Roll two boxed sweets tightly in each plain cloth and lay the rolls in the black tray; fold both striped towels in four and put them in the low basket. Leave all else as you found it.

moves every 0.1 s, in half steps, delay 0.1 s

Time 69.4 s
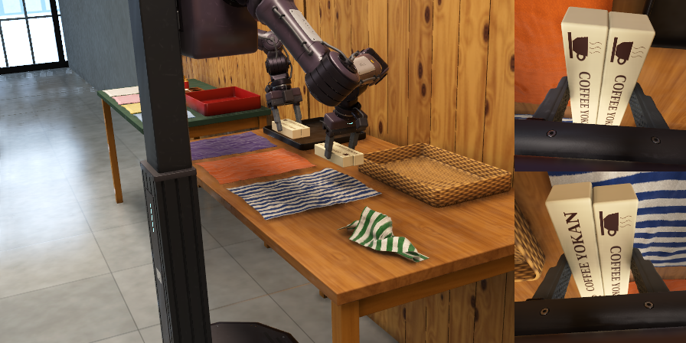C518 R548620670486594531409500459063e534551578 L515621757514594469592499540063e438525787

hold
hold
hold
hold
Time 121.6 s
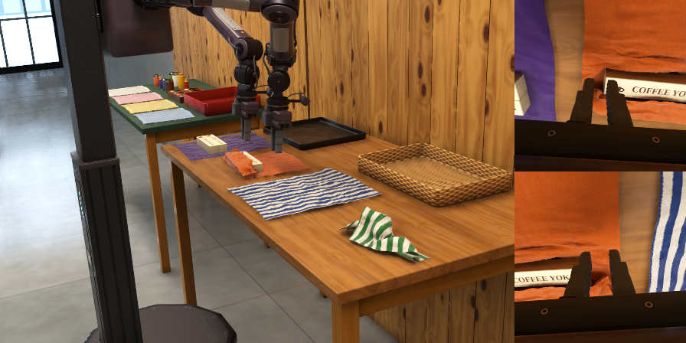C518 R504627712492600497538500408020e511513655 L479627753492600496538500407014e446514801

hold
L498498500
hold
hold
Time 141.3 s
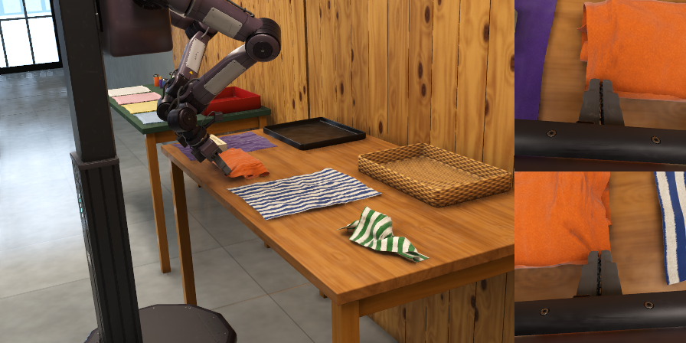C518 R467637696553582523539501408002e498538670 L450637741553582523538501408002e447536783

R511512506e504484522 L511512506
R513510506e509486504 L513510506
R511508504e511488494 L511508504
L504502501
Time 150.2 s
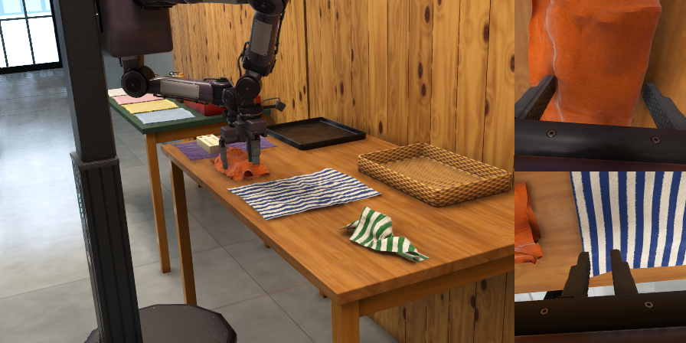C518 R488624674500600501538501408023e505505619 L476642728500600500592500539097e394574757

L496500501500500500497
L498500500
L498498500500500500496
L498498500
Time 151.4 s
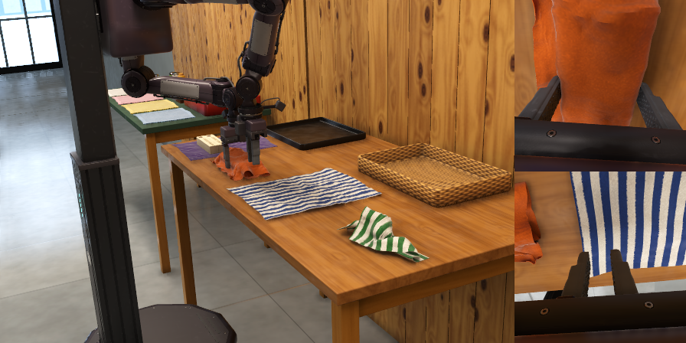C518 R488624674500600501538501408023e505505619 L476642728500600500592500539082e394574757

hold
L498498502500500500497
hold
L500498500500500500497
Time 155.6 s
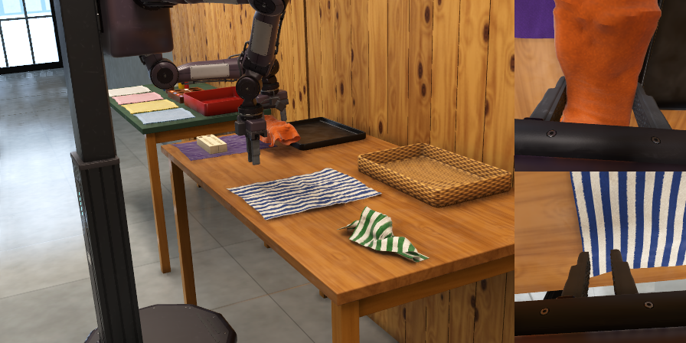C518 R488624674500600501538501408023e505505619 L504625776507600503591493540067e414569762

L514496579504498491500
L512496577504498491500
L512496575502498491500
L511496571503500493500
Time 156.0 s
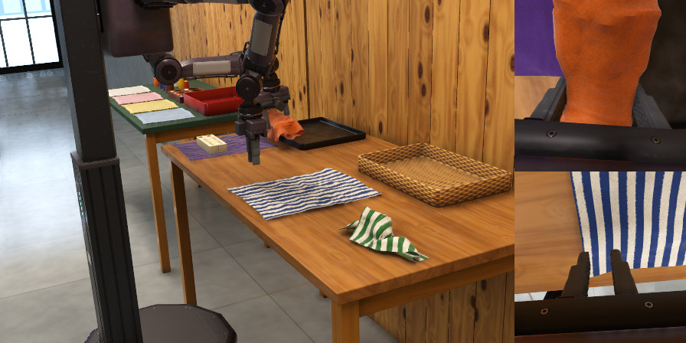C518 R488624674500600501538501408023e505505619 L507626791512599506590486541067e415567772

L512496565505500493500
L511496559503498493500
L507496550503498493500
L503496528
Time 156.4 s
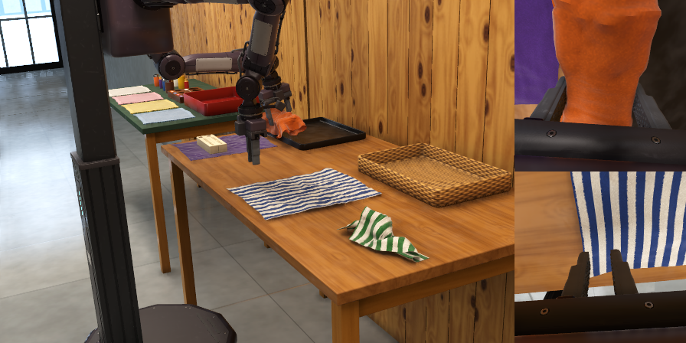C518 R488624675500600501538501408023e505505619 L510626807518598508589480542067e417564779

hold
hold
hold
hold
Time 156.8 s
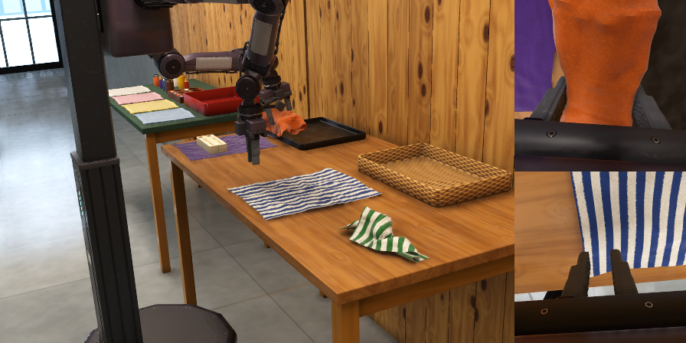C518 R488624674500600501538501408023e505505619 L511626810519598509589479541067e417563781

R498498500
L500496498
hold
L498494498
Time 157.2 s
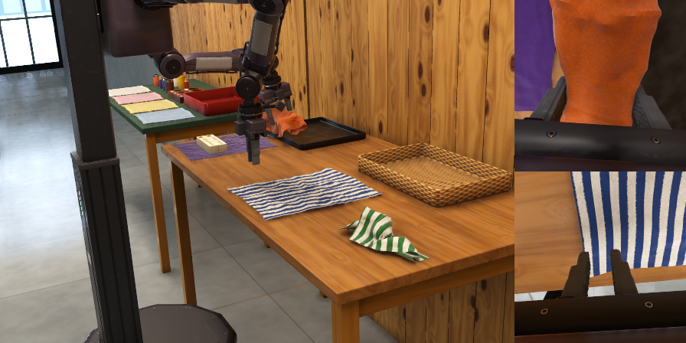C518 R488624675500600501538501408023e505505619 L511626809519598509589479541067e417563781

hold
hold
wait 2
L498496498 B501500500
B503500499
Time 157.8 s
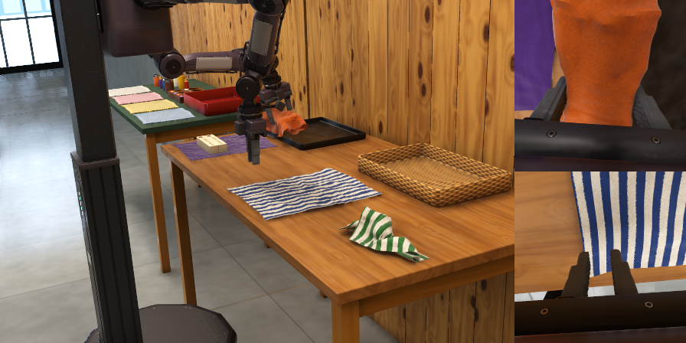C518 R488624675500600501538501408023e505505619 L511626809519598509589479542067e417563781

B505500499
B506500499
B507500499
B508500498
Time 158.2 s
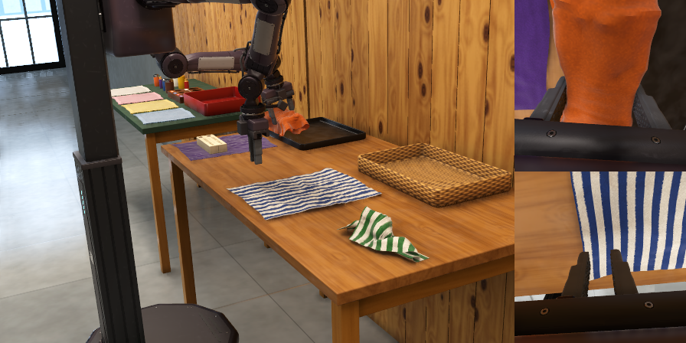C518 R490624675500600501538501407023e506505620 L513626810519598509589479541067e419563782

B509500498
B510500498
B510500498
B510500498
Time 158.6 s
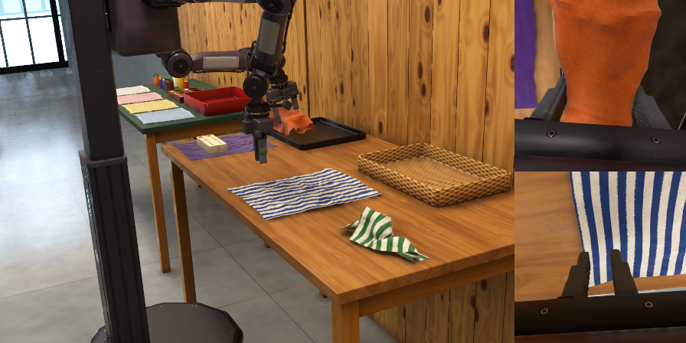C518 R493624676500600501537501407023e509505621 L518626811519598509589479541067e423563783

B510499498
B509499498
B509500498
B508500499
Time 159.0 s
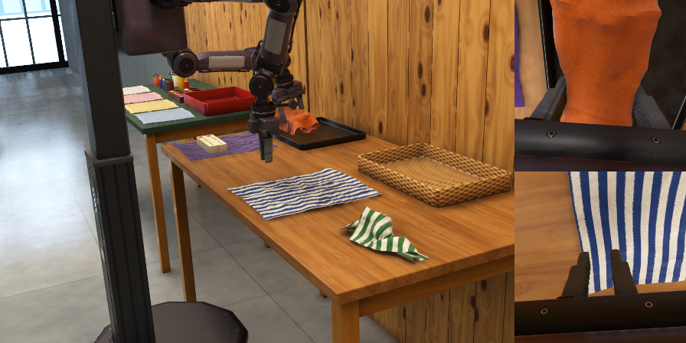C518 R497624677500600501537501407023e513505622 L523626812519598509589479540067e427563785

B507500499
B506500499
B505500499
B503500499
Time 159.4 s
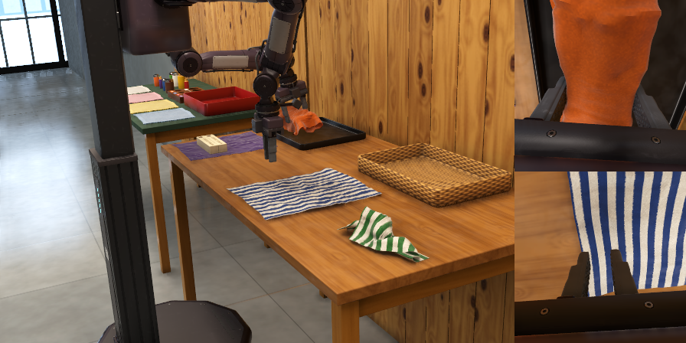C518 R500624678500600501536501407023e515505623 L526626812519598509589479540067e431563786

hold
B501500500
B502500500
B504500499
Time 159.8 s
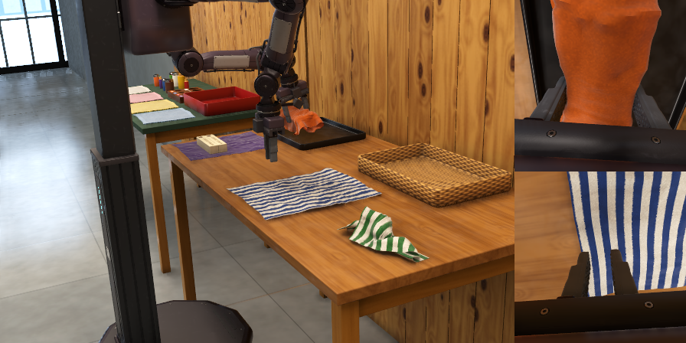C518 R500624678500600501536501407023e516505623 L526626813519598509589479540067e432563786

B506500498
B508500498
B510500499
B510500499
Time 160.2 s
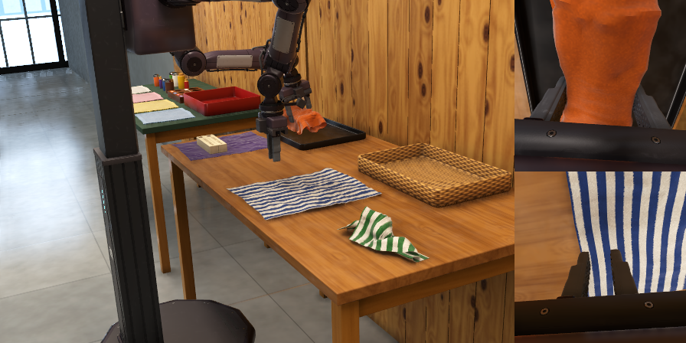C518 R502624679500600501536501407023e518505624 L529626813519598509590479539067e434563787

B509500498
B508500498
B508499498
L496496499 B507499499
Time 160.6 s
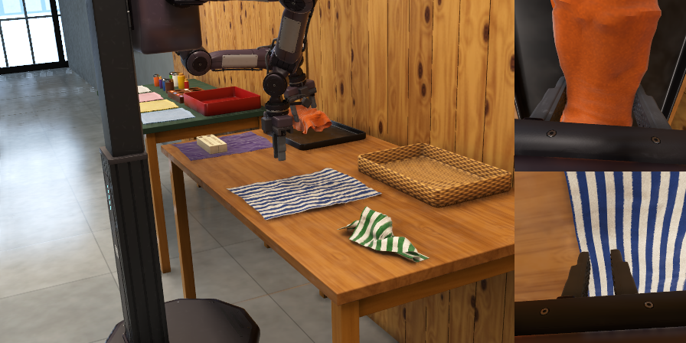C518 R507624681500600501535501407023e521505625 L534626814519598509590479539067e439563789

B505500499
hold
hold
hold
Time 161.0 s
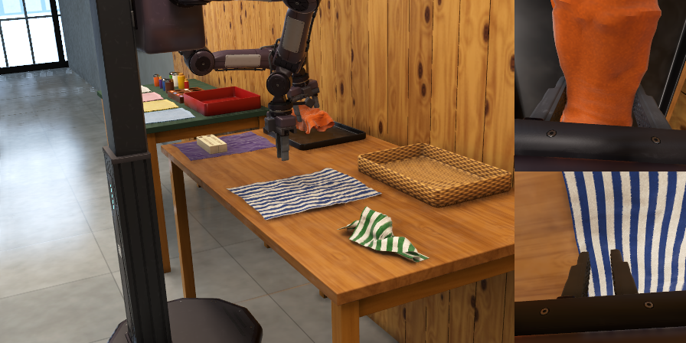C518 R508624681500600501535501406023e523505625 L536626815519598509590479539067e441563790

hold
hold
hold
hold
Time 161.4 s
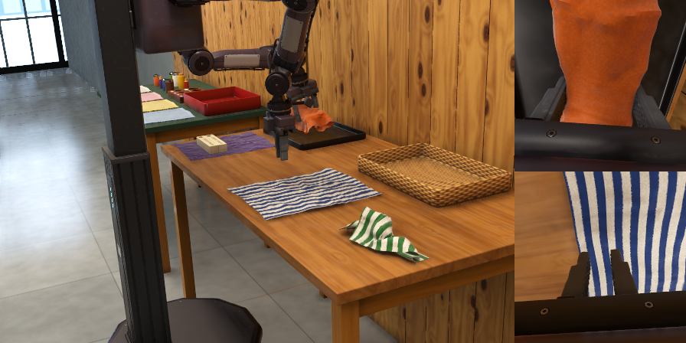C518 R508624681500600501535501406023e523505625 L535626814519598509590479539067e441563790

hold
hold
hold
hold
hold
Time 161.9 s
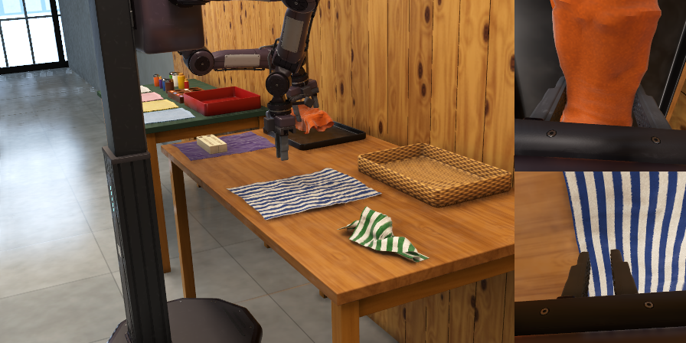C518 R508624681500600501535501406023e523505625 L536626815519598509590479539067e441563790

hold
L511502506501500496500
L527510513503500493500
L529512515503500493500
L525514514501500494500
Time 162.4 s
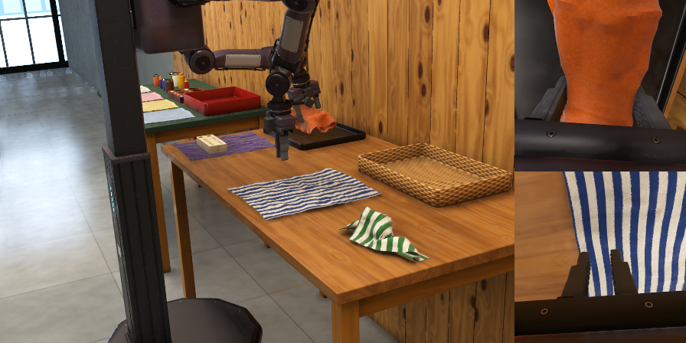C518 R508624681500600501535501406023e523505625 L539627816521597510589477538067e442561791

L516514509
L507514505
L500514500
L498514500
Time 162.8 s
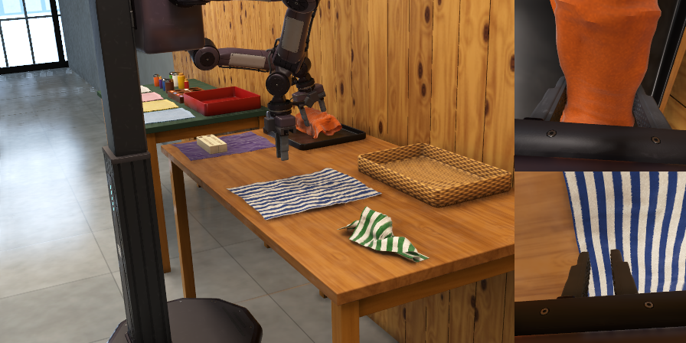C518 R508624681500600501535501406023e523505625 L543631818524597510589474538067e446559793

L493510497500500502500
L487508494499500504500
L480506491497500507500
L476504490498500509500
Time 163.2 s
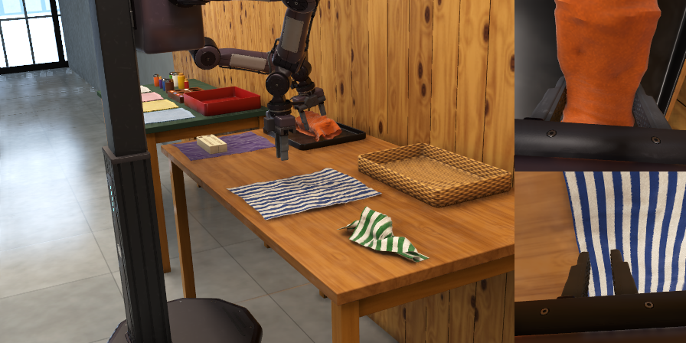C518 R508624681500600501535501406023e523505625 L542635818522597510589476538067e447558793

L474502489496500509500
L472504489496500509500
L474504489496500509500
L476502490496500509500
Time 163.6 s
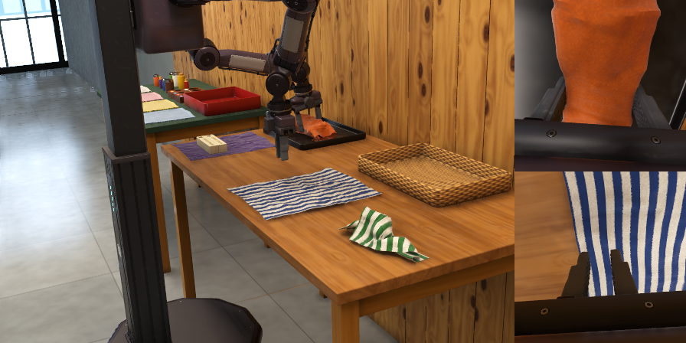C518 R508624681500600501535501406023e523505625 L537637816515599507591483539067e446559792

L476502490496500509500
L474502491496500509500
L476502490498500509500
L478502492498500509500
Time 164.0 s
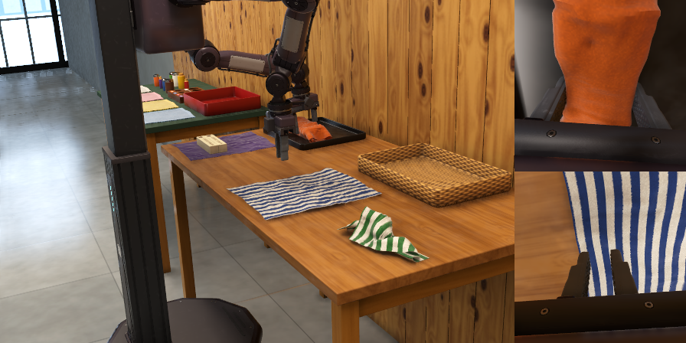C518 R508624681500600501535501406023e523505625 L533638814509599504591490539067e446560791

L482502493497500507500
L487502494497500505500
L487502494499500504500
L487502496499500504500
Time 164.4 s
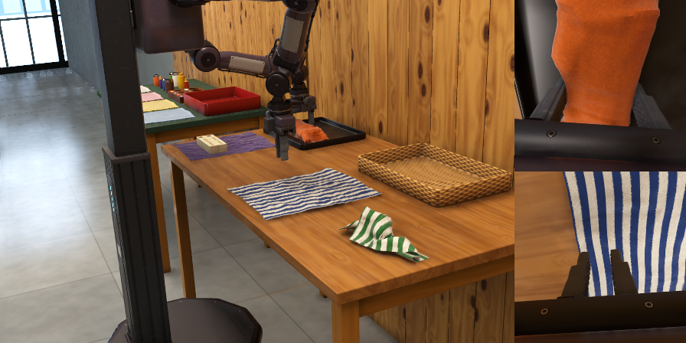C518 R508624681500600501535501406023e523505625 L529639812503600501592497540067e446560790

L489502496
L489502496498500502500
hold
hold
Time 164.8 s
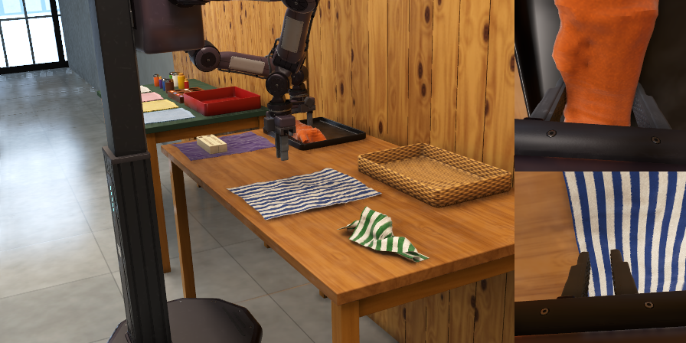C518 R508624681500600501535501406023e523505625 L527640811501600501592499540067e446560789

hold
L496498499500500500520
hold
hold
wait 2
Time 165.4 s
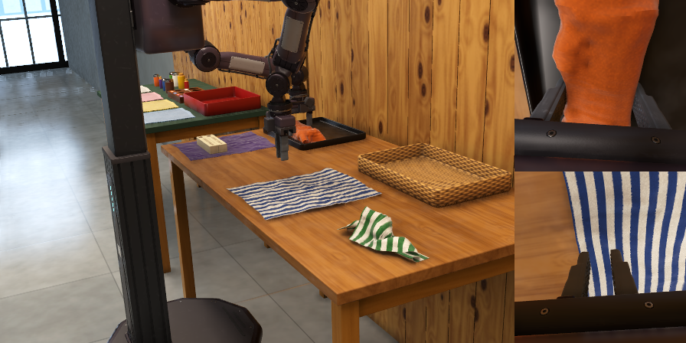C518 R508624681500600501535501406023e523505625 L527640811500600500592500540073e446560789

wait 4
L498498500
L498496500
L498482500
L498468500
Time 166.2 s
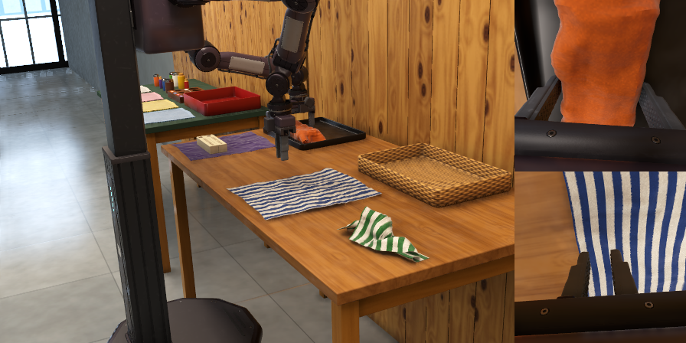C518 R508624681500600501535501406023e523505625 L527640811500600500592500540087e446560789

L498460498
L498458498
L498462498
L496470499500500500497
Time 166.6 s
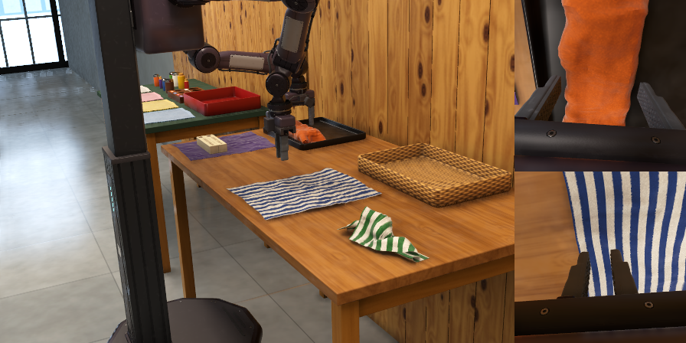C518 R508624681500600501535501406023e523505625 L527633811500600500592499540087e446561787

L491478498500504500500
L489486496500508500500
L482488491500514500500
L475490484500518500500
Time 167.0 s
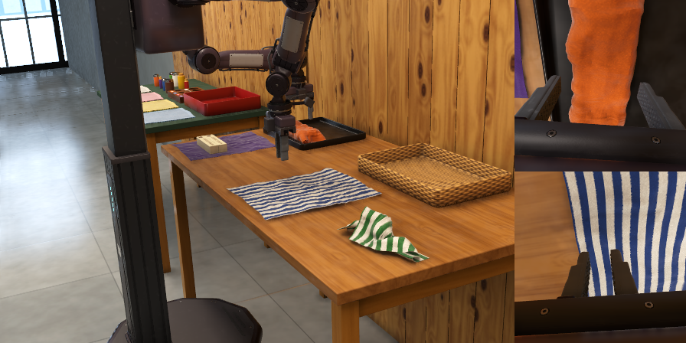C518 R508624681500600501535501406023e523505625 L526627811500600501593499538087e445562785

L470490481498524500497
L465490478498530500500
R496498503 L461492475500534500497
R495500507e500510502 L457494475500534502500e479518461
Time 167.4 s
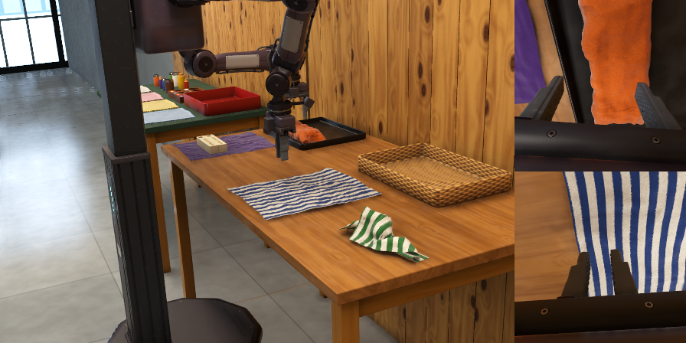C518 R508624681500600501535501406023e523505625 L521625807501600500597499523081e442565780

R492500512e501516504 L455494474500536502497e475518452
R489500516e502518510 L454496472500538500500e471518452
R484500523e504522513 L454496472500538500497e469516455
R484500525500502500500e503526516 L457496475500534500500e470512459
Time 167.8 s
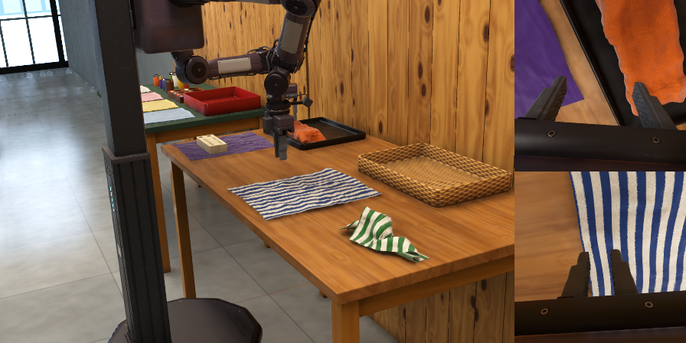C518 R507624683500600501535501406023e523508626 L512624801500600500600500495075e436570769

R489500516e502516510 L473498487500522500497e473508476
L489500496e479506496
R498498502 L498498500500500500497e480504504
L498498500e481504506
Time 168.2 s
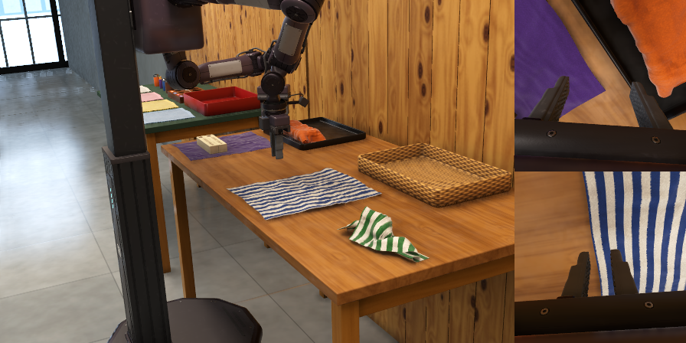C518 R505624686500600501534501406023e524511628 L505624797500600500597500475069e430572763

L498500500500500500497e483504505
Le485504505
L498498500500500500497e485502505
L496498499e485502505
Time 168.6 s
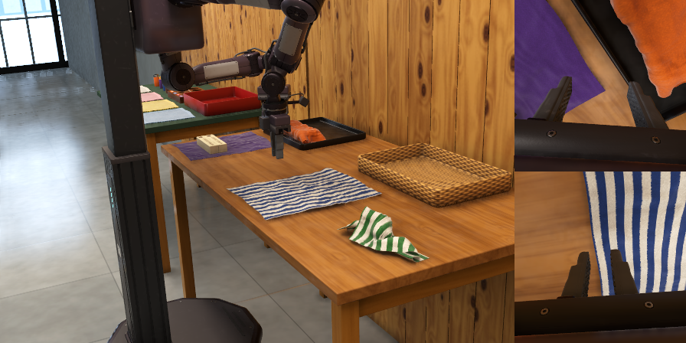C518 R505624687500600501534501406023e524511628 L505624797500600500597500475063e425573763

R490500512 L484498493500510500497
R481502528 L469498483500524500500
R476500537 L459500477500532500497
R475500541500502500500 L457500477500532500500
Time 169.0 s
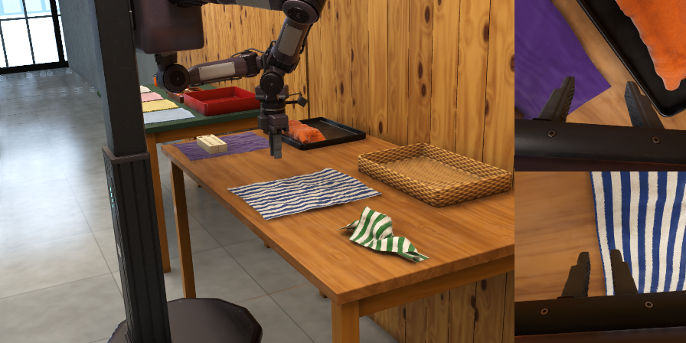C518 R503624689499600501534501406023e525513631 L502623795500600500594500466057e420573761

R473502542 L457500477500530500497
R473502543500502498500 L457502475500530500500
R472502546 L457504473500532500497
R472502548500502500500 L457504473500532500500
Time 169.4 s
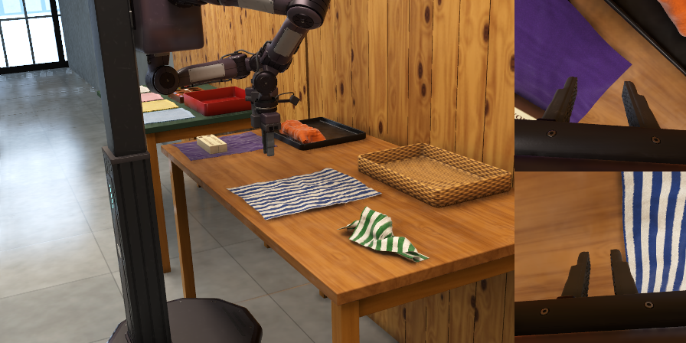C518 R498625699500600501533501406023e527517641 L493624790500600500583500445051e413574756

R472502548 L455502474500532500497
R472502546500502500500 L455502474500532500500
R473500543 L455504476498532500497
R471500544500502500500e498512557 L457504475498532500500
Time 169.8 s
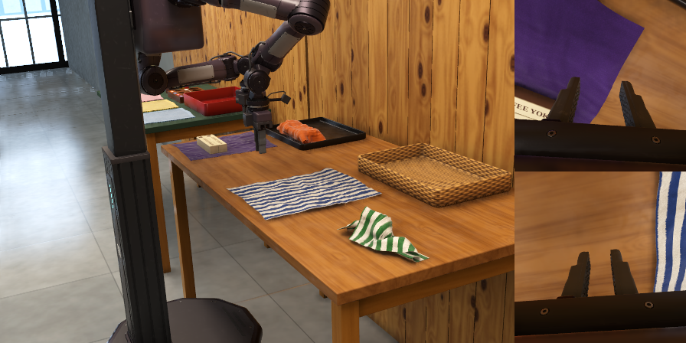C518 R492625709500600501532501405023e528522654 L484624784500600501567500426045e404572751

R473502543 L459504475500530500497e458492491
R475502539 L459504475500528500500e455490498
R476502537500502500500 L461504477500526500497
R480502534 L464504480500524500500
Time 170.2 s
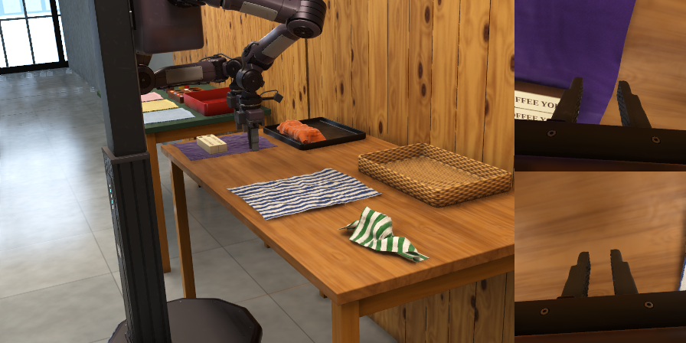C518 R486626718500600500531500405023e527524665 L475626778500600500548500412039e395570748

R481500530 L468504481500522500497
R484500525 L472502483500520500500
R490500514 L481502487500514500497
R497500505
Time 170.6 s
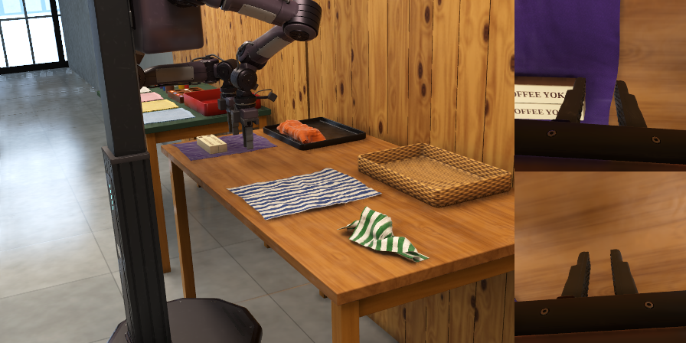C518 R482626725500600500530500405023e525527673 L468626774500600500532500405033e388568748

L498500498500500500497
hold
L498498498500500500497
hold
